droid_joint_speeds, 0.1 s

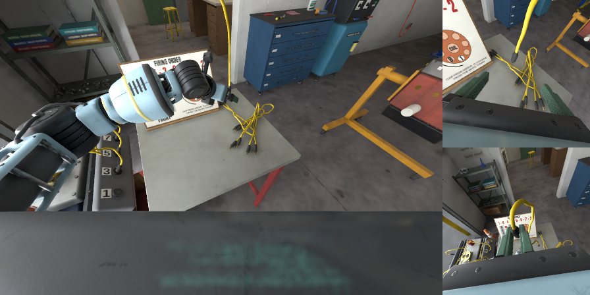R joints 152 13 -92 58 105 -66 25, 554 -8 1560, 75 42 -51, 49 -87 -1, 14. L joints 90 21 -76 90 46 -60 44, 621 -3 1092, 67 -38 -64, -49 -87 0, 110. Torso joints 499. Base. Head 0 52. Camera 114 0 1416, 62 0 -79, 0 -100 0

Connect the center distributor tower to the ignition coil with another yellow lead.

[0.00, -0.01, 0.00, 0.00, -0.01, 0.00, 0.02, 1.00, -0.03, -0.37, -0.02, -0.76, 0.09, 0.31, -0.32, 0.32, 0.000, 0.000, 0.000, 0.00, 0.00, 0.00]
